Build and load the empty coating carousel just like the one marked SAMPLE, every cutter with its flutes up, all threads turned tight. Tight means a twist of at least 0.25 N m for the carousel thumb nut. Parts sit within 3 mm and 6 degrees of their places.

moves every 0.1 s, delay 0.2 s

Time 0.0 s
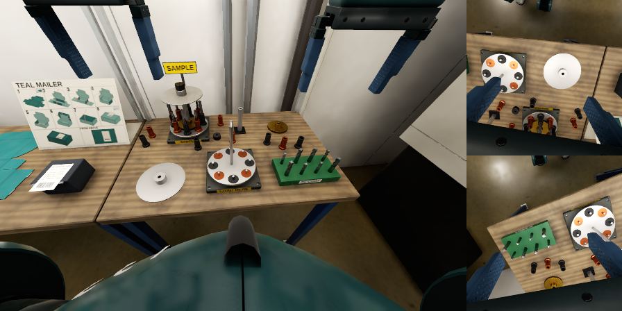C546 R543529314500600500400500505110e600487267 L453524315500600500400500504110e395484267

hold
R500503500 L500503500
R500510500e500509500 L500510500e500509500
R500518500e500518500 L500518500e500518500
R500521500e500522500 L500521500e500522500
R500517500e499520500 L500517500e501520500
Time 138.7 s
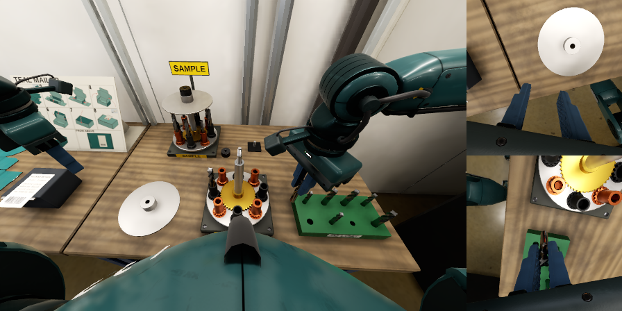C546 R528575294501600500461500592011e598507286 L408568304500600500584500446036e364533246

R448504505500494501500e449497524
R448505506500495501500
R451506506500496501500
R456508505501496501500
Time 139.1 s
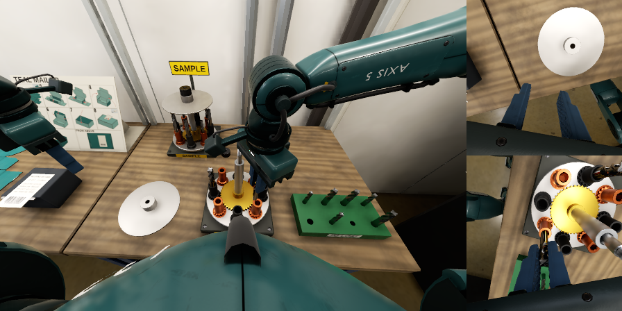C546 R505576297501600500453501588011e575505297 L408568304500600500584500446036e364533246

R468510504
R482511503500499501500
R493508503
hold
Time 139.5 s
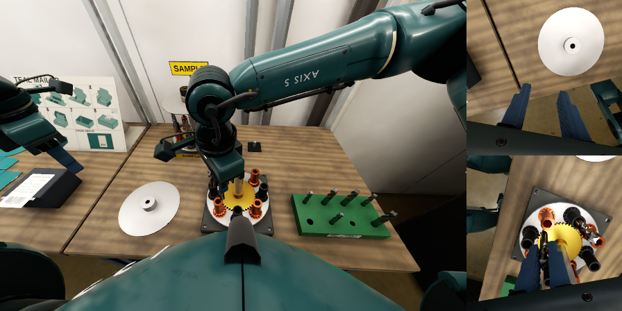C546 R489580298500600500449500586011e561508301 L408568304500600500584500446036e364533246

hold
hold
R500500500
R500502500
R499503500
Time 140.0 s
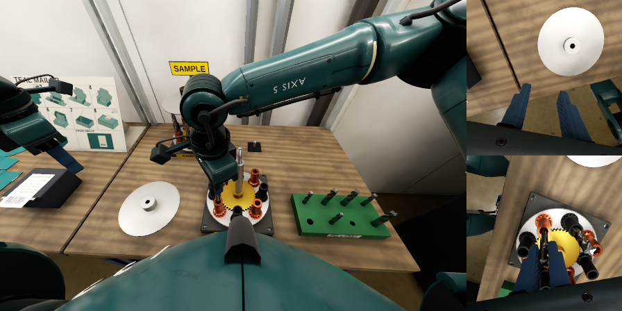C546 R488581299500600500448500586011e560509301 L408568304500600500584500446036e364533246

R499504500
R500505500
R500505500
R500504500
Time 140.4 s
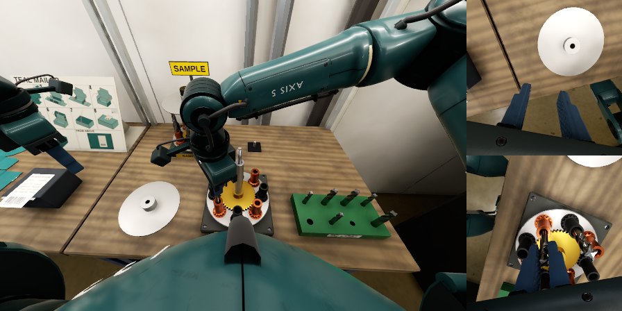C546 R487583299500600500448500586011e560510302 L408568304500600500584500446036e364533246

R500505500
R500505500
R500505500
R500505500
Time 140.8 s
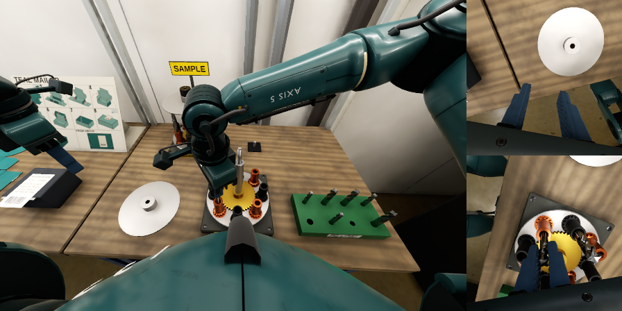C546 R487586299500600500448500586011e560511302 L408568304500600500584500446036e364533246

R500505500
R500504500
R500504500
R500505500
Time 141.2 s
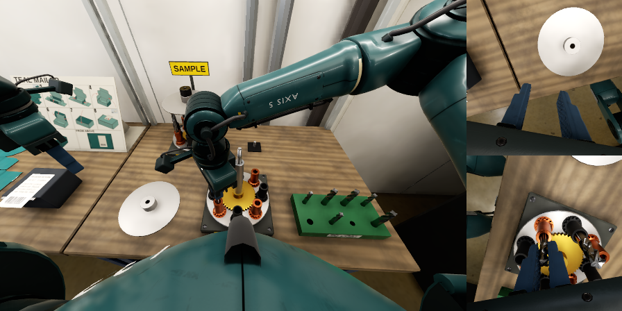C546 R487588299500600500448500586011e559512303 L408568304500600500584500446036e364533246

R500505500
R500505500
R500505500e497498499
R500503500e497498499
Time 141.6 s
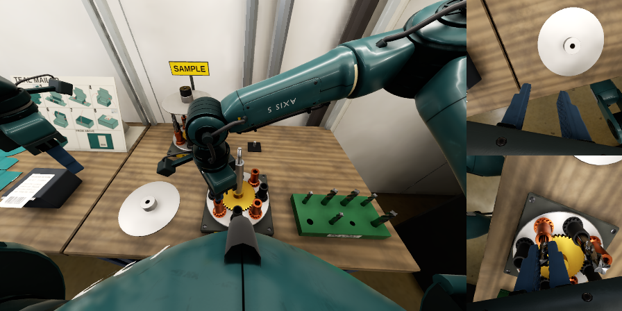C546 R487590299500600500448500586011e559513303 L408568304500600500584500446036e364533246

R500501500
hold
hold
R500500500500500499515
hold
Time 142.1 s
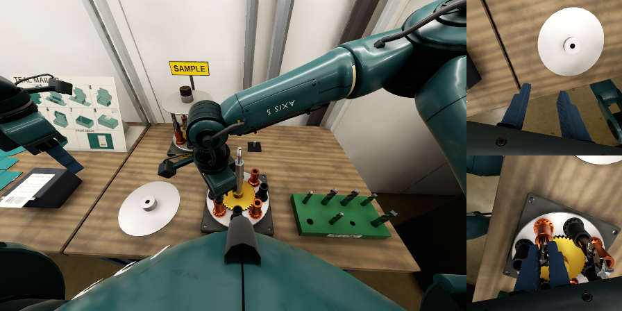C546 R487591299500600500448500586011e558512303 L408568304500600500584500446036e364533246

hold
hold
R500493500
R500481500
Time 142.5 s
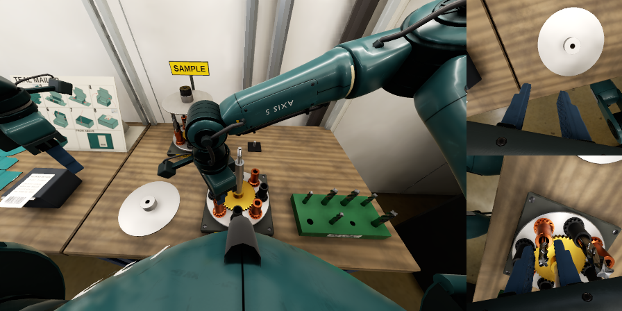C546 R487591299501600500448501586026e558512303 L408568304500600500584500446036e364533246

R504470500501501500500
R511464498500503500500
R523469494500507500500
R537481489500510500500
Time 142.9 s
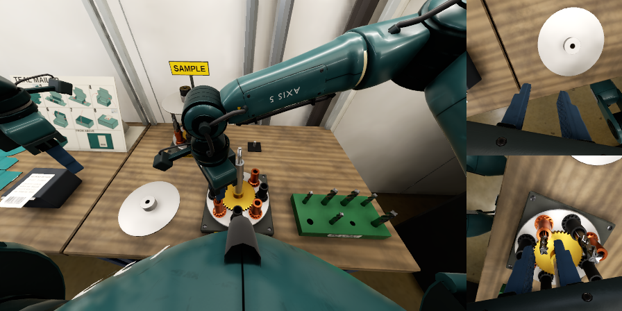C546 R489581298501600500450500586026e562507300 L408568304500600500584500446036e364533246

R546492488500512500500
R549500489500513500500e547496482
R550505491500514499500e547499479
R550506494499515499500e548503476
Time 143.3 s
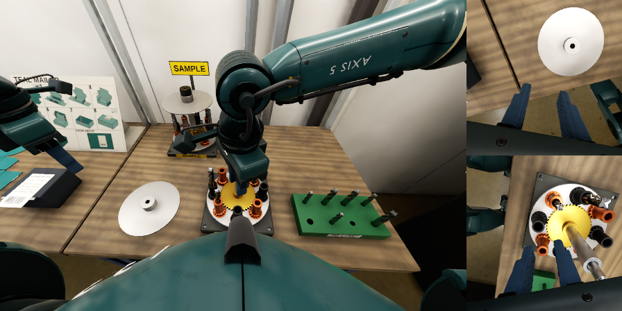C546 R505574294500600501464499593026e582503293 L408568304500600500584500446036e364533246

R550506499499515500500
R551506502500516500500
R550506504500516499500
R550506505500516499500
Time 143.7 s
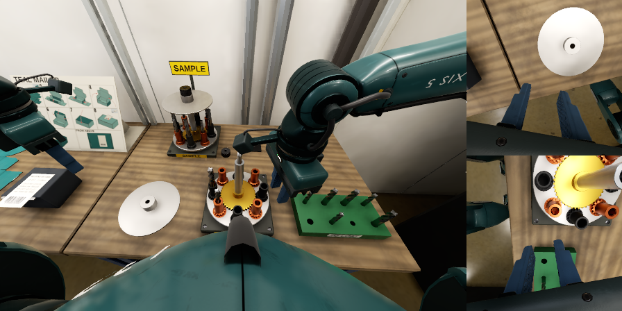C546 R528576292499600500486500599026e604507281 L408568304500600500584500446036e364533246

R550506507500517499500e537519461
R550506509500517499500e532519460
R550505510500516499500e528523461
R550505510500516499500e523524462
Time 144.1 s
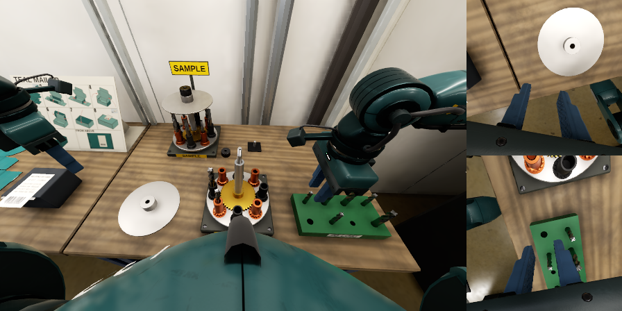C546 R550579294500600500512500599026e621516264 L408568304500600500584500446036e364533246

R550507510500516499500e518523464
R550507511500515499500e514524468
R550509511500514500500e510521470
R549512510500514500500
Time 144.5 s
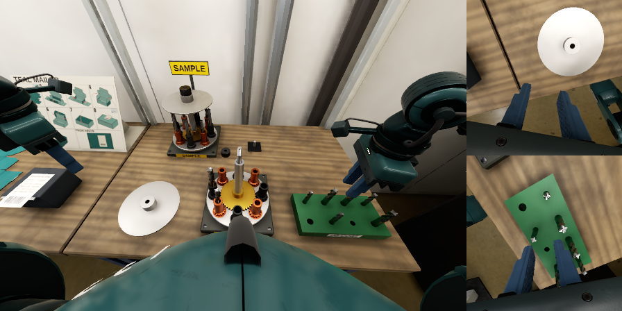C546 R572581298500600500535500594026e630527247 L408567304500600500584500446036e364532246

R545516510500513499500
R540521509500511499500
R529523507500508499500
R516521503500505499500
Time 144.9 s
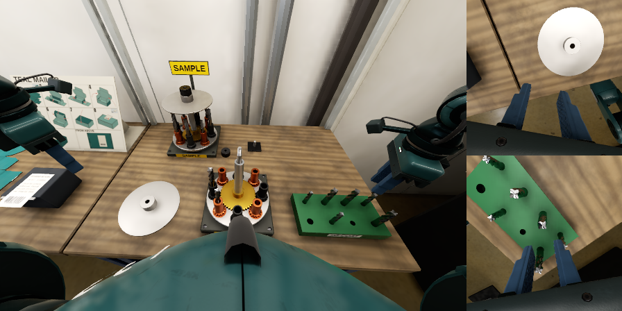C546 R593587302499600500554501584026e632534237 L408567304500600500584500446036e364533246

R507515501
hold
R500501501
hold
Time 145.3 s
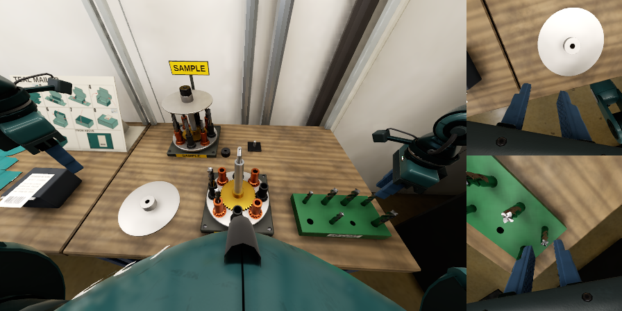C546 R599595303500600500559500581026e632536236 L408567304500600500584500446036e364532246

hold
R500510500
R499519500500501500500
R499520500
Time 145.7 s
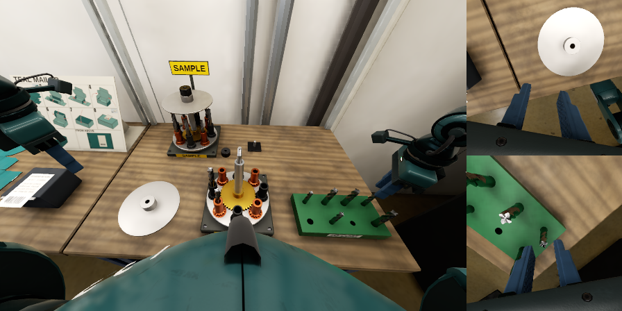C546 R599597304500600500559500581026e632536237 L408567304500600500584500446036e364533246

R500516500
R500513500
R500511500
R500506501
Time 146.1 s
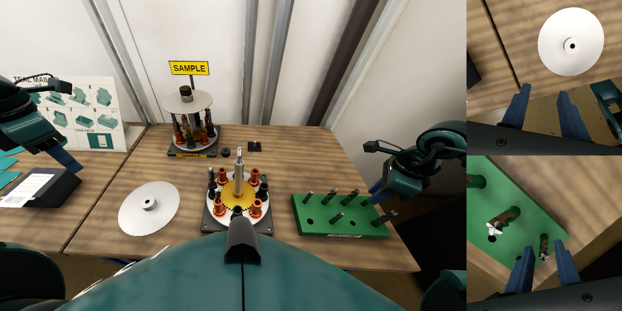C546 R599605304500600500560500580026e632536238 L408567304500600500584500446036e364533246

R500502500
hold
hold
R500500500500500500474
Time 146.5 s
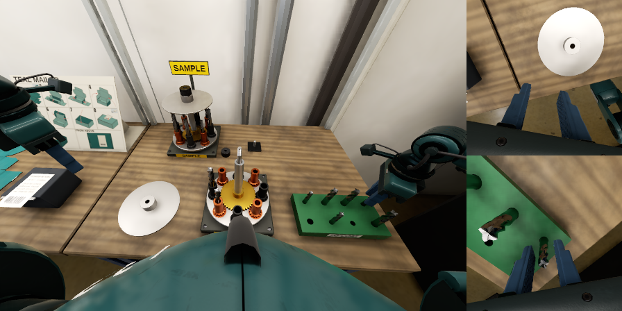C546 R599606304500600500560500580026e632536238 L408567304500600500584500446036e364533246

hold
hold
hold
hold
hold
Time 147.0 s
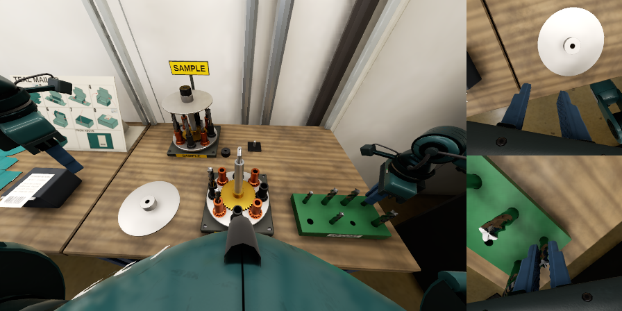C546 R599606304500600500560500580012e632536238 L408567304500600500584500446036e364533246

R500498500
R500488500
R500477500
R498469502
R493466504
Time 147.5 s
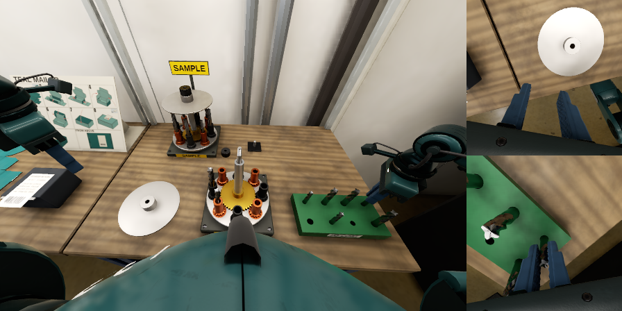C546 R599603304500600500560500580011e632536237 L408567304500600500584500446036e364532246

R481467510
R469470517
R461479521
R456487523
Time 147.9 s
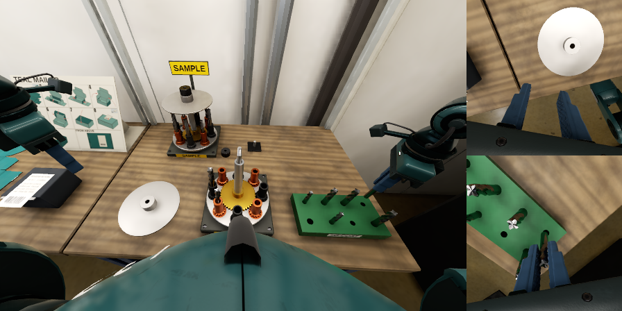C546 R593588307500600500560500580011e630531245 L408567304500600500584500446036e364532246

R453491521
R452493518e478479541
R451493515501500500500e475479539
R450493511
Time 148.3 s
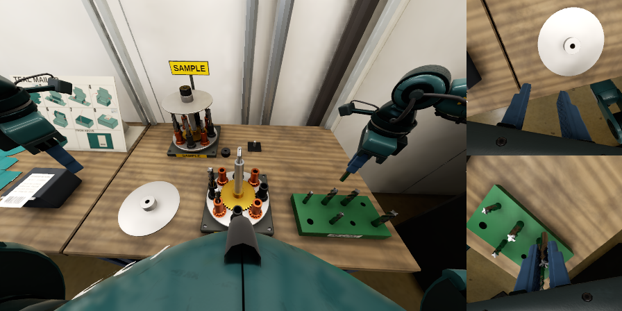C546 R573583317500600500560500580011e622521264 L408567304500600500584500446036e364532246

R449493509
R449493507
R449493505e465487530
R449493504e463487528
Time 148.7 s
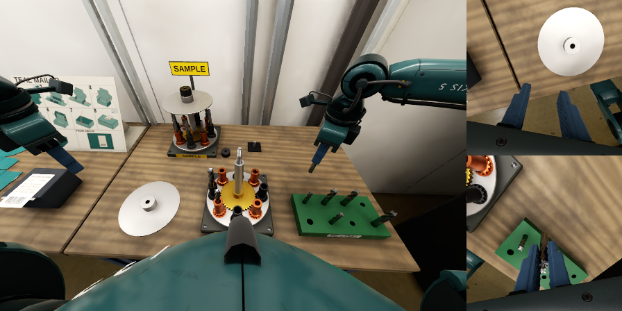C546 R551580322501600500560499580011e609515280 L408568304500600500584500446036e364533246

R448492503e461489526
R449493503e459491524
R449494503e458493521
R448494503e456495519
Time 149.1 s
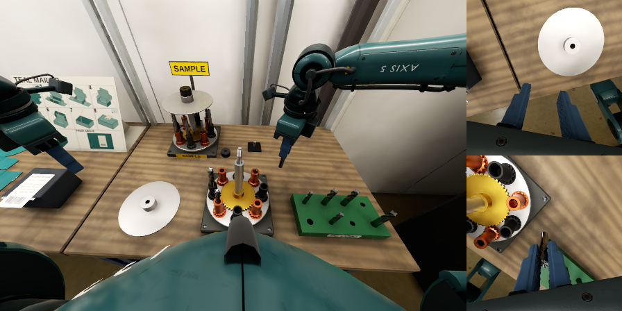C546 R527577324501600500560499580011e591510292 L408568304500600500584500446036e364533246

R448496503e454497516
R449499502
R452504502
R458510502
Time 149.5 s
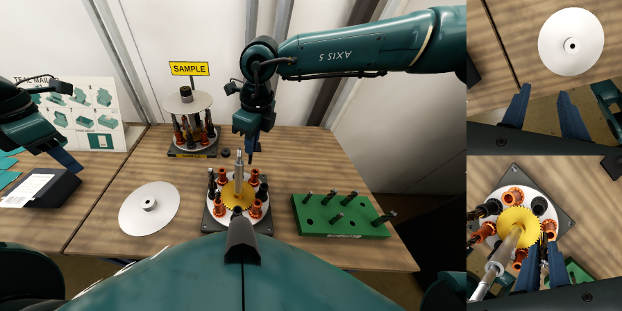C546 R504575325501600500560499580011e571508300 L408568304500600500584500446036e364533246

R474516502
R489517501
R497511501
hold
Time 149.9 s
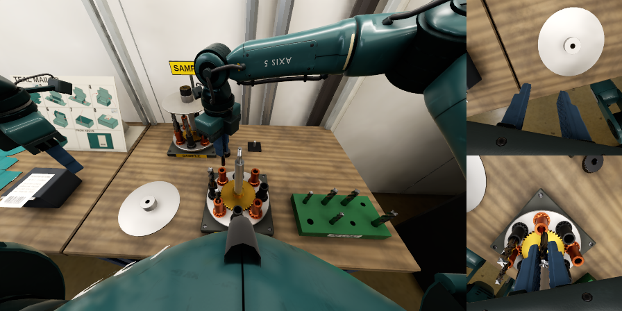C546 R489580326501600501560499580011e559512303 L408568304500600500584500446036e364532246

hold
hold
R501500499
R501501497499499500500
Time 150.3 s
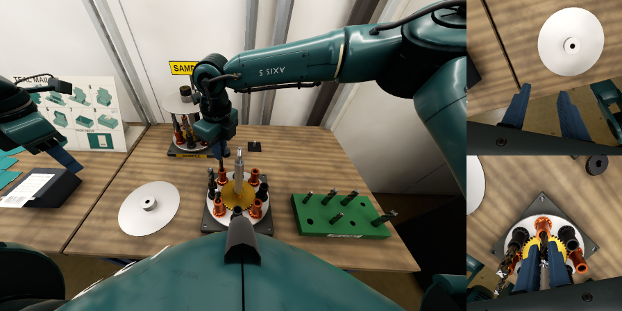C546 R488582326500600501560499580011e558513303 L408567304500600500584500446036e364533246

R501503497
R500505499
R500506500
R500505500
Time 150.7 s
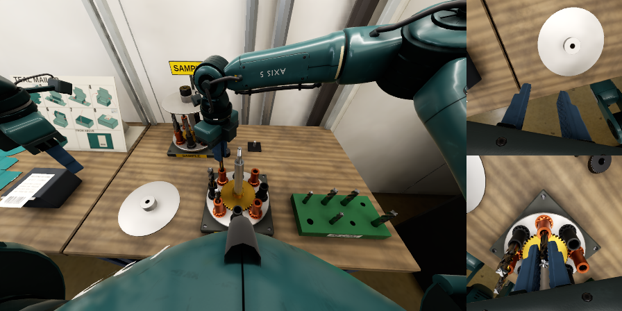C546 R489583325500600500559500581011e559513303 L408567304500600500584500446036e364533246

R500505500
R500505500
R500505500
R500505500
